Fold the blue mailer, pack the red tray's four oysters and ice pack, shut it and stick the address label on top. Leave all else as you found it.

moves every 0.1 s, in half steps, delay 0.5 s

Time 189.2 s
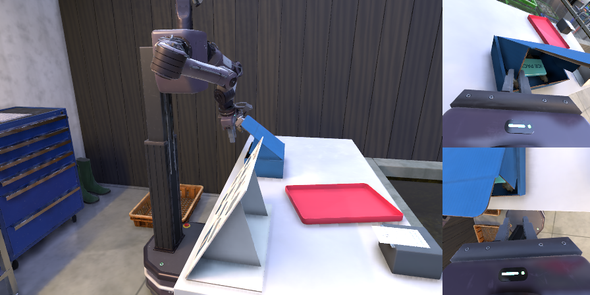C519 R514593547511596527480528406028e468507470 L550610606560553440450466421010e522529708

R512498572499498511500
R519502586501498507500
R526504594500500503500
R528504600e584510575
R527508583e566508567
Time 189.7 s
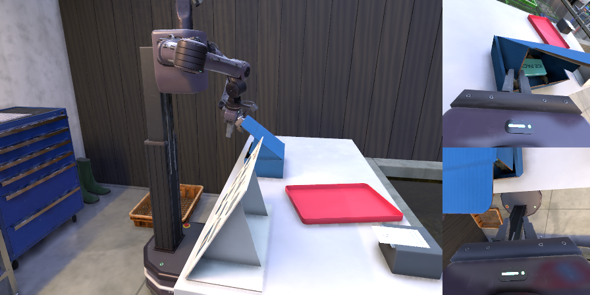C519 R511589553484595526473521406028e485505477 L550610606560553440450466421010e522529708

R528518550e539510545
R521522521 L497500500500500500518
R509522508
R500518500
L499500498498500501500
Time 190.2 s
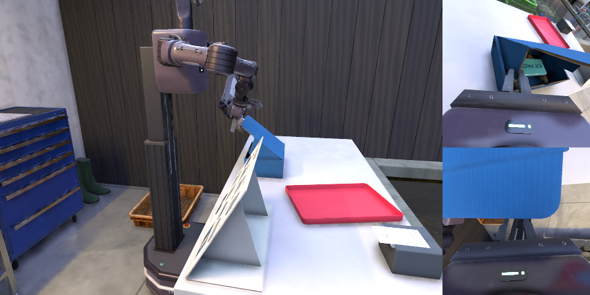C519 R518590578479594525473520406028e508508495 L550610606560553440450466421010e522528708

R497502500 L488492508
R494506500 L473476524e472482529
R493508501 L473470534501500504500e460466543
R492508499 L496474535505500512500
R494508500 L526482530509502519500
